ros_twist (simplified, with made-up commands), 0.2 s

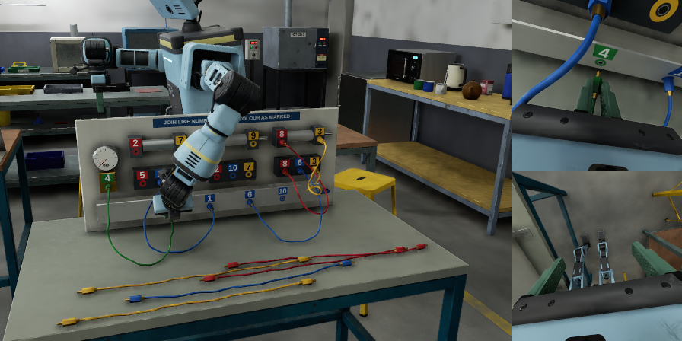R 346 -120 326, 0 0 -100, 0 -100 0, 110. L 177 398 73, -2 -76 -65, -100 2 1, 13. Base. Camera 395 1833 671, -31 -90 -30, -95 32 1

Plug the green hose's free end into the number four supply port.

right_twist: {linear: {x: 0.000, y: 0.000, z: 0.000}, angular: {x: 0.00, y: 0.00, z: 0.00}}
right_gripper: {position: 0.110}
left_twist: {linear: {x: -0.004, y: -0.035, z: 0.000}, angular: {x: -0.05, y: 0.01, z: 0.05}}
left_gripper: {position: 0.000}
cmd_vel: {linear: {x: 0.000, y: 0.000}, angular: {z: 0.00}}
